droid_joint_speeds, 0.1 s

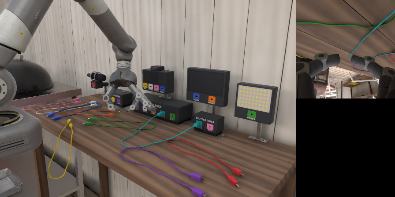R joints 8 27 13 107 -43 79 51, 500 -42 87, -29 -25 -93, 55 -84 5, 21, tips 0 -23 158, 30 125 157, 0 21 161, -30 123 159. Torso joints 718. Base. Camera -116 -783 392, 70 67 -25, 69 -72 0

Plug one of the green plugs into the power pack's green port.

[-0.08, 0.00, -0.10, -0.01, 0.56, 0.10, 1.05, 0.86, 0.000, 0.000, 0.000, 0.000, 0.000, 0.000, 0.000, 0.000, 0.000, 0.000, 0.000, 0.000, 0.000, 0.000, 0.000, 0.00]
